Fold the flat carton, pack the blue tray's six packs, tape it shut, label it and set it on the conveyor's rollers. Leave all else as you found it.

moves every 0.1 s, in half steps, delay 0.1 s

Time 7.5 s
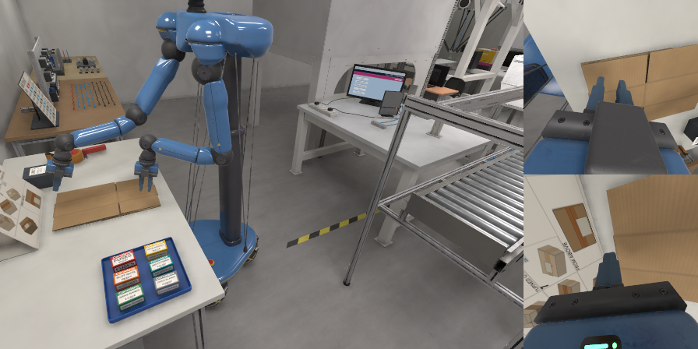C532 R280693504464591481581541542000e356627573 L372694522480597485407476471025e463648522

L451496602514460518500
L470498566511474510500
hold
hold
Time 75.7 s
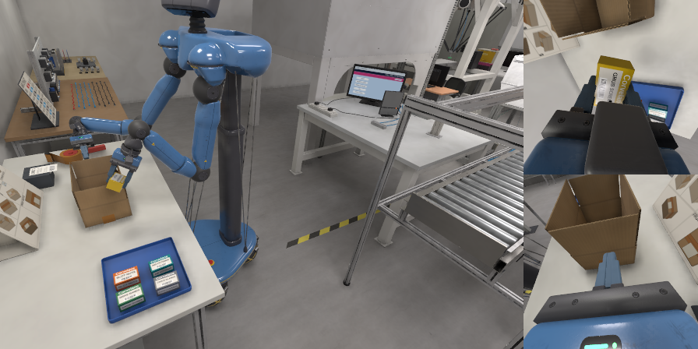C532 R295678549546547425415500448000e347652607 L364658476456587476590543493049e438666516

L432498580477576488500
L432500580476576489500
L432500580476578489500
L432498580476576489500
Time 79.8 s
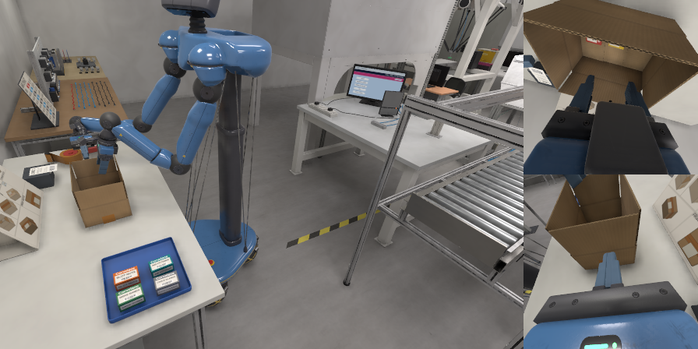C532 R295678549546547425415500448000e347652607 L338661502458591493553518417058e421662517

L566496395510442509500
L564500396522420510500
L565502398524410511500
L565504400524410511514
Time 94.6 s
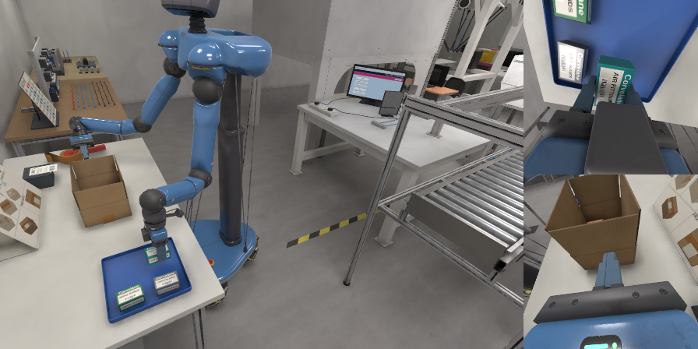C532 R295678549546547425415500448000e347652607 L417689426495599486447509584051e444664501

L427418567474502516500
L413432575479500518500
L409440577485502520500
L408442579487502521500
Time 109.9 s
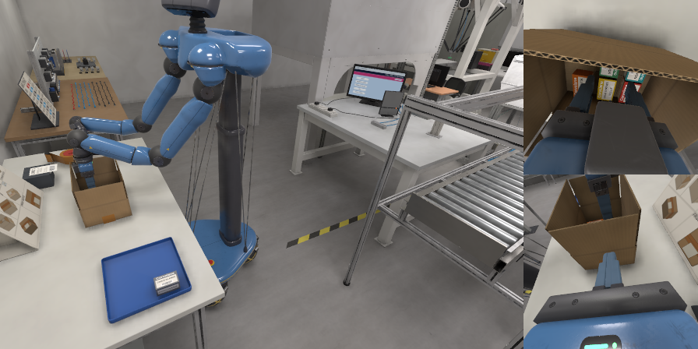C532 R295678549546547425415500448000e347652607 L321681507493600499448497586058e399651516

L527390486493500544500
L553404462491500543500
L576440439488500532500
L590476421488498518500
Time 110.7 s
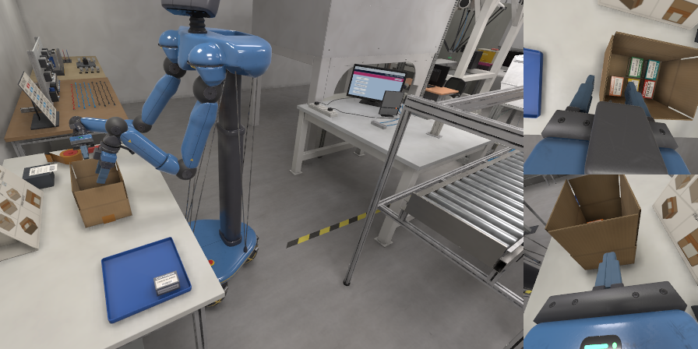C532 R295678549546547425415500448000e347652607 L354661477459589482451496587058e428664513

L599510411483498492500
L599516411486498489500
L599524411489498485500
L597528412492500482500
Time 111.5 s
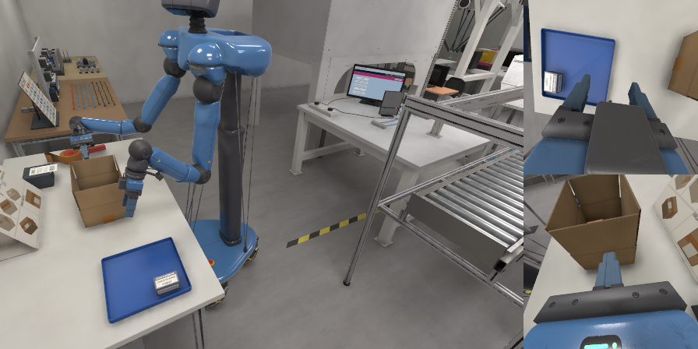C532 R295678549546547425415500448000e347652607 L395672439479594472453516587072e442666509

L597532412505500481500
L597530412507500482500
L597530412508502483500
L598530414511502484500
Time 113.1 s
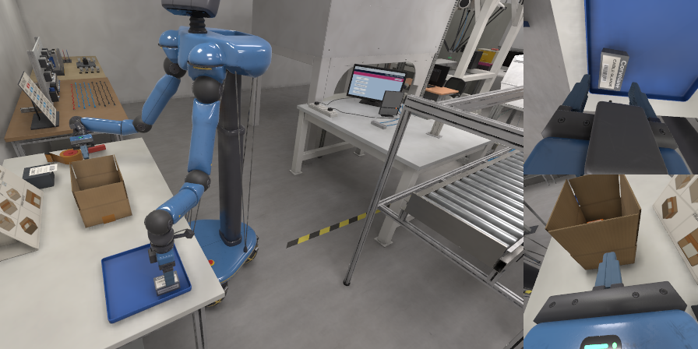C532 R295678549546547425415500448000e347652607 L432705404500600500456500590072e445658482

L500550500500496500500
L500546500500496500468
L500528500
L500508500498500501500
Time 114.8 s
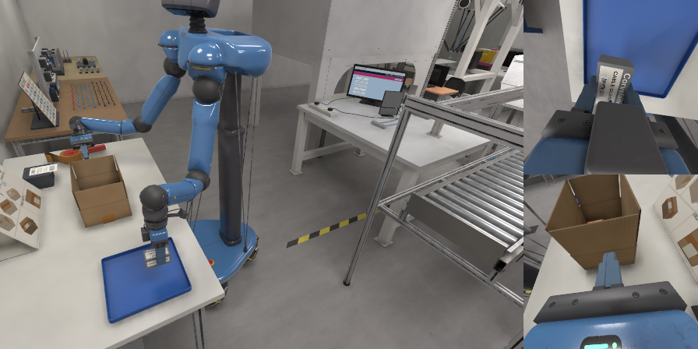C532 R295678549546547425415500448000e347652607 L421684414496599484453512588048e443662492

L407452582480498515500
L405456583486500517500
L407456582488500518500
L405456583491500519500
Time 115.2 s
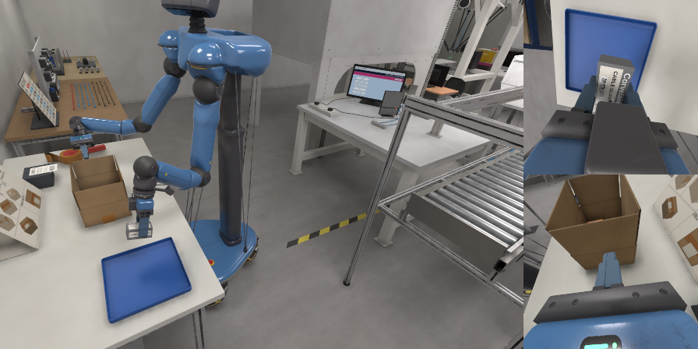C532 R295678549546547425415500448000e347652607 L401673432485595471451518585048e442665505

L405458583494502522500
L405456583497502523500
L405456583501502522500
L403460584502502521500
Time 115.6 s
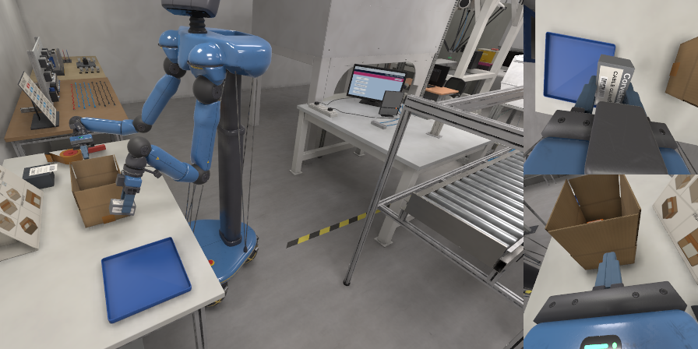C532 R295678549546547425415500448000e347652607 L381664450470590469449513585048e439666510

L403466584507502521500
L402476586510502518500
L400484587515504513500
L399490588517504508500
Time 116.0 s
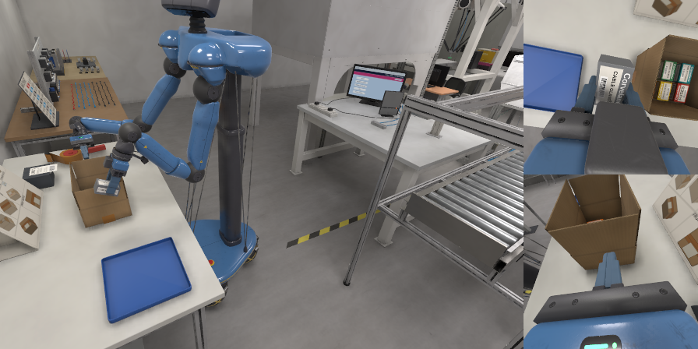C532 R295678549546547425415500448000e347652607 L357658471458588477450499586048e432664511

L399496588517502504500
L399498588516502502500
L400498587517502499500
L404498585515502495500
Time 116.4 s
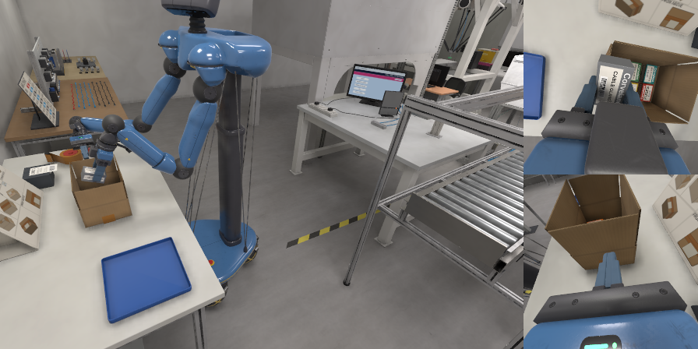C532 R295678549546547425415500448000e347652607 L338658488458590486450490586048e418660513

L414498577513504494500
L446498547507502497500
L481500517
L499500503
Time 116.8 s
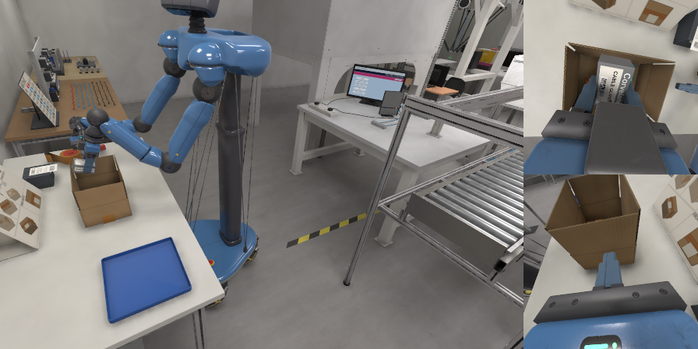C532 R295678549546547425415500448000e347652607 L326658499461592492451487586048e409656515

hold
hold
L507502501
L514510503
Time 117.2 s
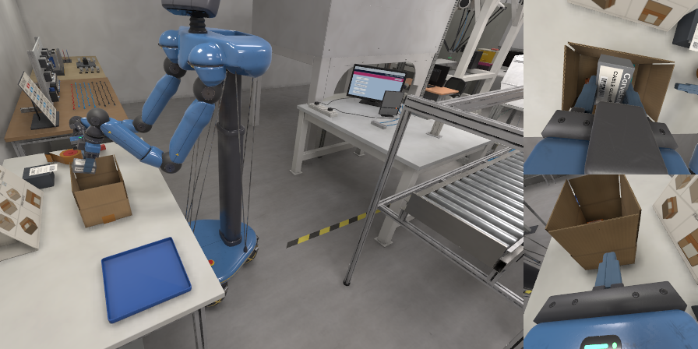C532 R295678549546547425415500448000e347652607 L327658499461592492451487586048e410657515

L514528498501500493500
L509550492504500483500
L503574486505500472500
L498590481506500465500
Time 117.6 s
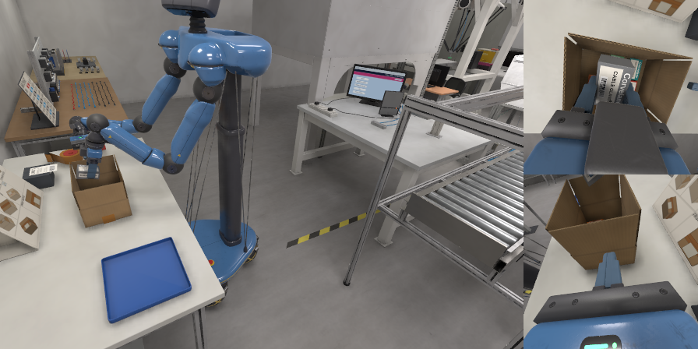C532 R295678549546547425415500448000e347652607 L329669497473596494450491586048e410657514

L496598480508500459500
L496600482510500458500
L499600483506500473500
L500596485
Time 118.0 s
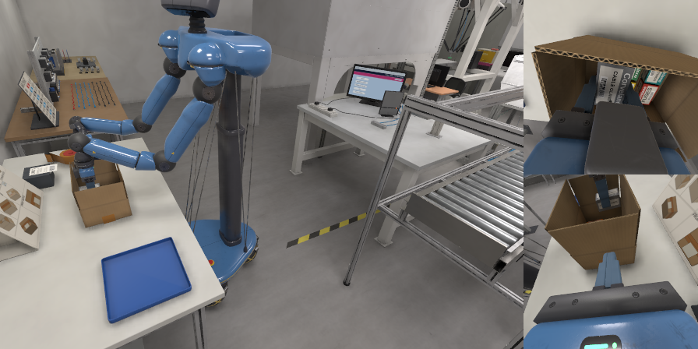C532 R295678549546547425415500448000e347652607 L328694492501600500449500586048e403653511

L502590488
L502578490
L500560491
L499544494501500502515
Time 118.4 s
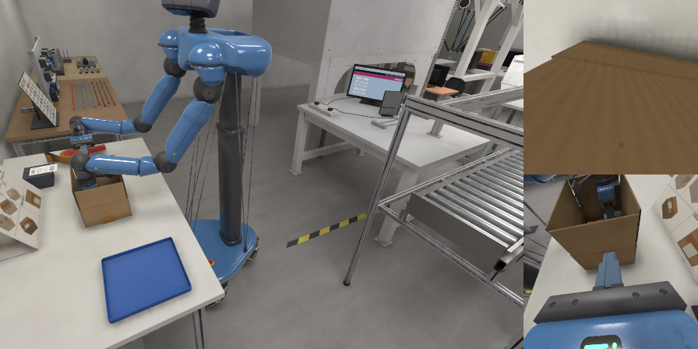C532 R295678549546547425415500448000e347652607 L328710490500600500449500586048e405654511

L499524498500500500510
L500506500
hold
hold
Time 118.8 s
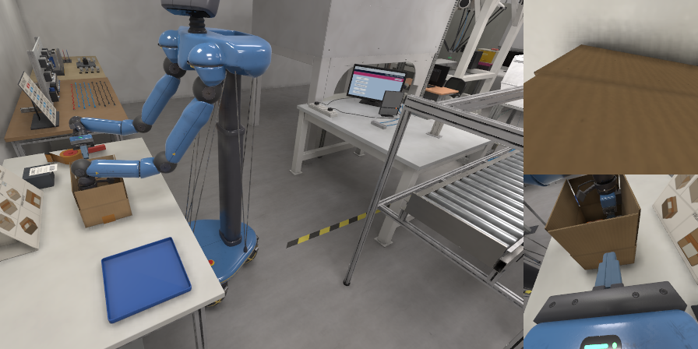C532 R295678549546547425415500448000e347652607 L328712490500600500449500586058e405654510

L500500500
hold
hold
hold
L501456506
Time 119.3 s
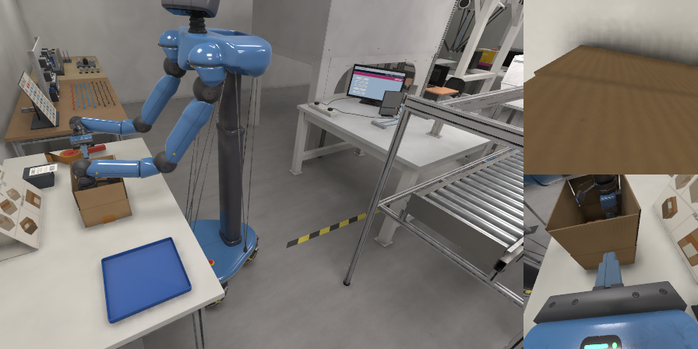C532 R295678549546547425415500448000e347652607 L328712490500600500449500586058e405654510

L501414513
L502396514
L502394514499500503500
L497392519496500517500
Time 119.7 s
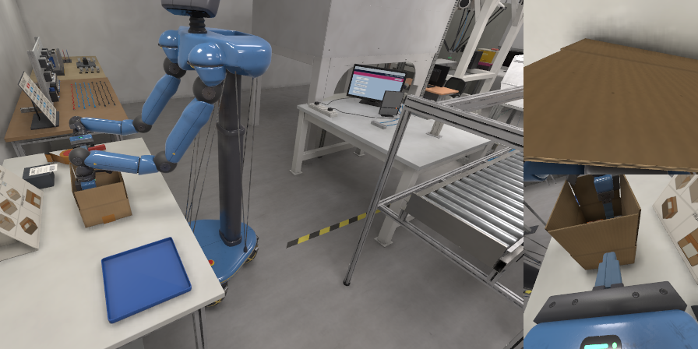C532 R295678549546547425415500448000e347652607 L328692493499600499449500586058e404653511

L494392522493500529500
L494394527494500535500
L496400521492500536536
L509430492487500525500
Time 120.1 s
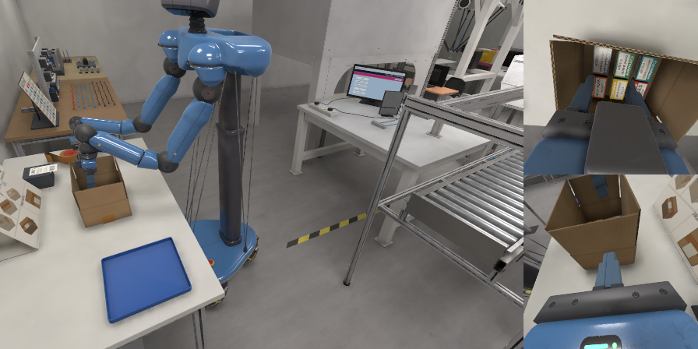C532 R295678549546547425415500448000e347652607 L327671497477597495449492586058e408656514

L525462458481498512500
L531474441480498509500
L532476443482498508500
L520484465489498505500
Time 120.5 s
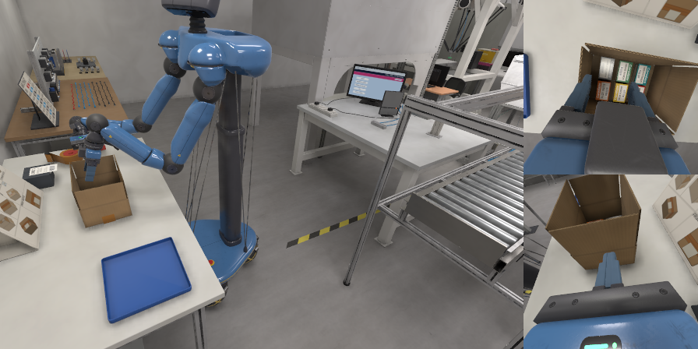C532 R295678549546547425415500448000e347652607 L332662488466592482449498586083e413658513

hold
L500500500
hold
hold
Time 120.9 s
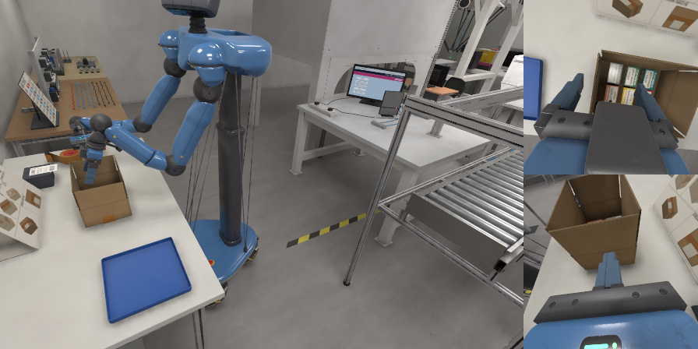C532 R295678549546547425415500448000e347652607 L334661486465591479449500586094e414658513

L502500499
hold
hold
hold
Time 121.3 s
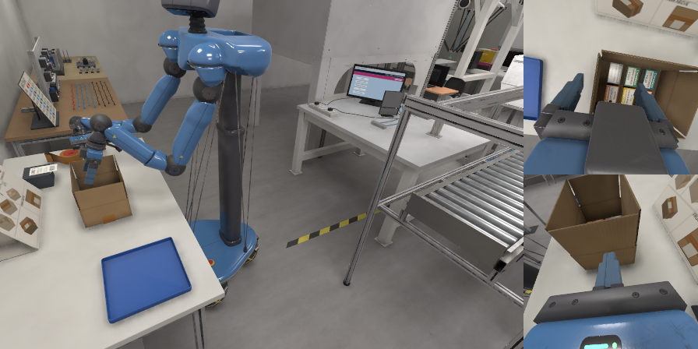C532 R295678549546547425415500448000e347652607 L334661485465591479449500586094e414659513

R513500479 L507526501502498495500
R527500458 L512554503506498489500
R532500449 L502564506510498487500
R531498452 L488556507508500488500
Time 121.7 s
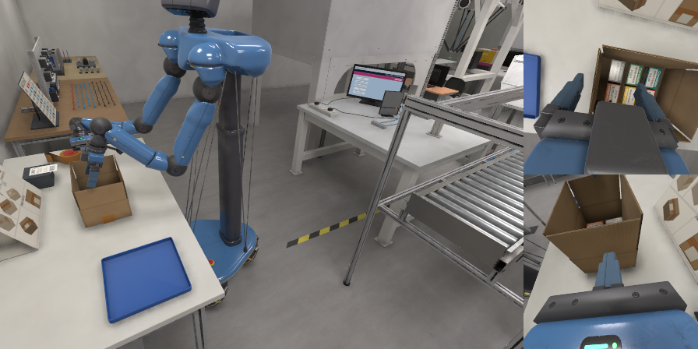C532 R299678543546547425415500448000e350654604 L335669486471594482448500585094e416659513

R525500458503500503500 L485532511505500491500
R522502466506500504500 L487508516
R522506466512502508500 L486498523502500499500
R527514462517502510500 L482500530503500497500
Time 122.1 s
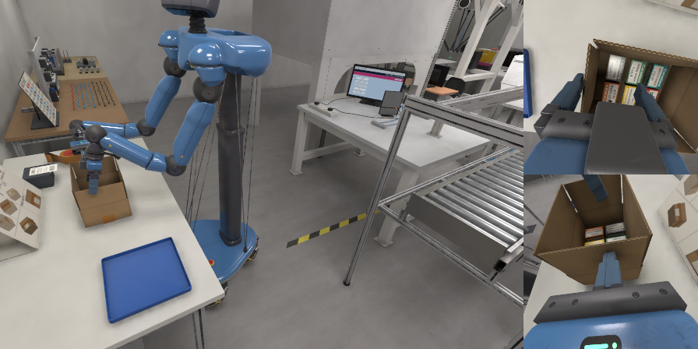C532 R304678533544553427414500448000e354656601 L331675490476596485448500585094e413658514

R527524462518500512500 L478504536504500494500
R522530466518498512500 L476510539504500494500
R517532475521498513500 L473516542505500496500
R513534484520500511500 L473522542505500496500
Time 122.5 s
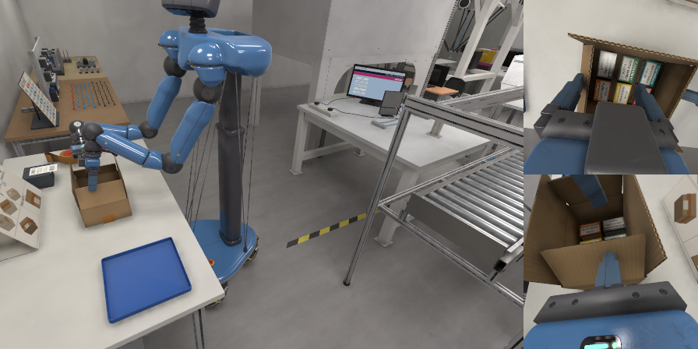C532 R309683526539567436415500448000e357657597 L327678497481597487447500585094e409656516

R509534490517500510500 L475528537506502493500
R507534495517500508500 L479536531507502491500
R506532498513500505500 L483538525508500492500
R504528498508500503500 L485536520508500492500
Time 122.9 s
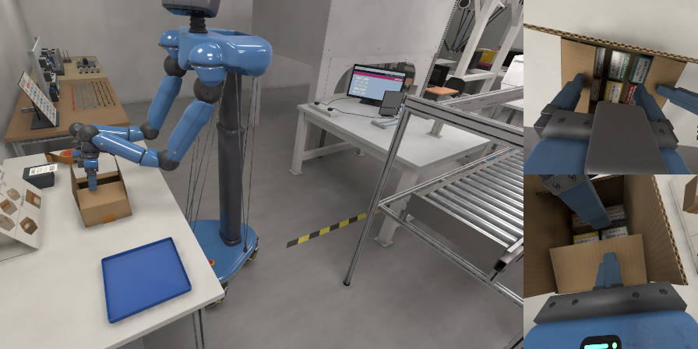C532 R310689524534576444414500448000e359657595 L323685504487599491448501585094e405654517

R503522501 L489534516506500493500
R503514501 L492530512505500496500
R501510502 L497524508506500498500
R501502502 L497518503504500498500
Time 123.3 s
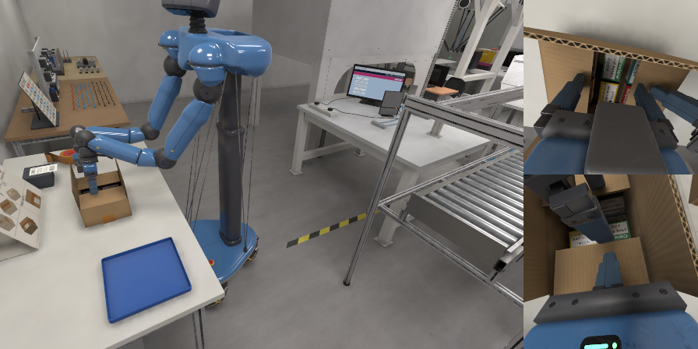C532 R310692524533577445414500448000e360657595 L321691506492599494448501585094e403653518

R496480506497500497500 L498510501
R493454514491500493500 L498504501502500499500
R486442539488500492500
R487440560488500492500
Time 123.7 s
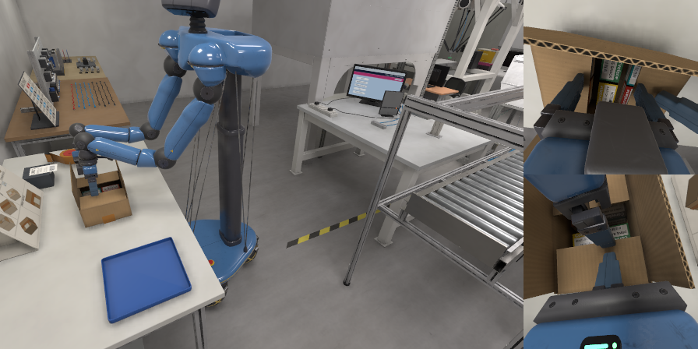C532 R310685526535573442414500448000e358657597 L321692506493600495448500585094e402653517

R504438559489500494500
R525436548491502495500
R551438528491506500500
R570444511491508504500
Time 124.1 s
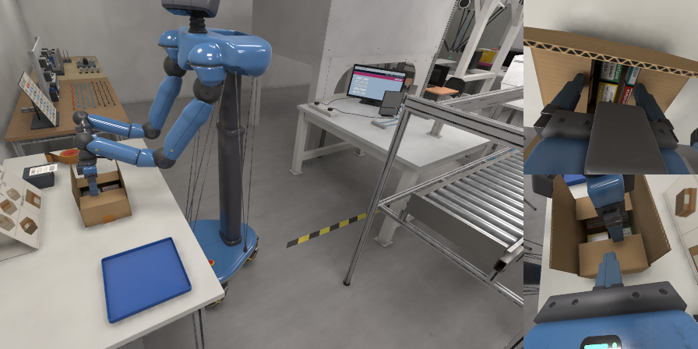C532 R312671538536567435413499450000e363660603 L321692506493600495448500585094e402653517

R579450507493508503500
R583458510494506502500
R585480520496502500500
R581508526
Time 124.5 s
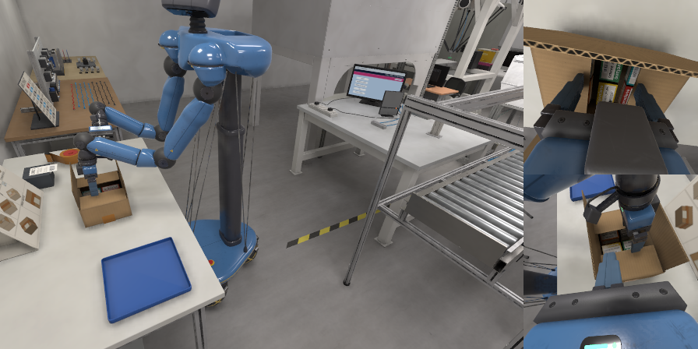C532 R330661540530565430411493455000e377665607 L321692506493600495448500585094e402653517

R554544520505494496500
R521568508511490495500
R495550493509492496500 L500504500
R478518485504496500500
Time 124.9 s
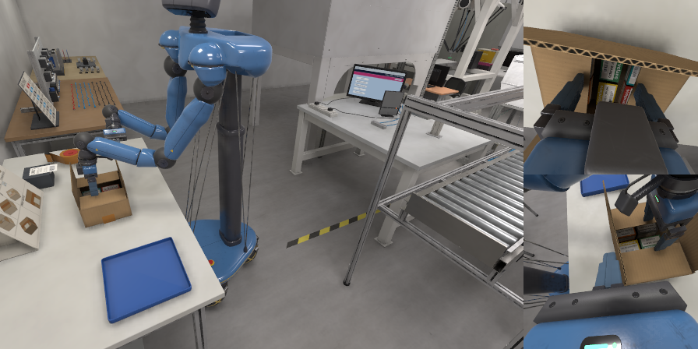C532 R339671543535567434413498451000e384666610 L321692506493600495448500585094e402653517

R467508479505498502500
R459512476509498500500
R456522473510496502500
R456532473511496504500
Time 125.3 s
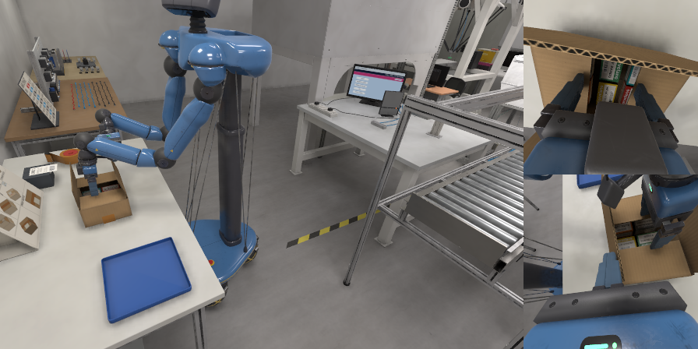C532 R332673538536570439414500449000e375664605 L321691506492600495448500585094e402653517

R461542476508500503500
R468546481506502504500
R477546488
R483544492503500501500
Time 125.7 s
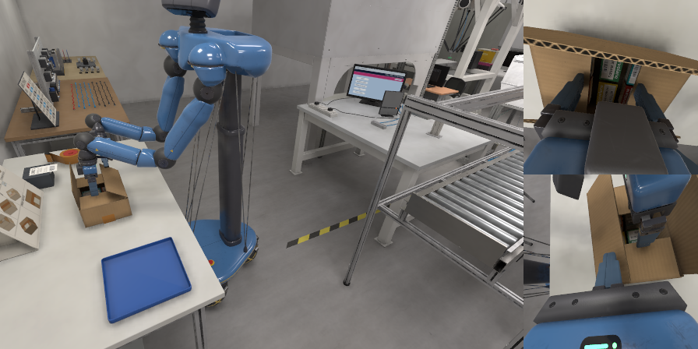C532 R325681534535574442415500448000e371663602 L321692506493600496448500585094e403653517

R489538494
R492532497
R495526498
R496520500
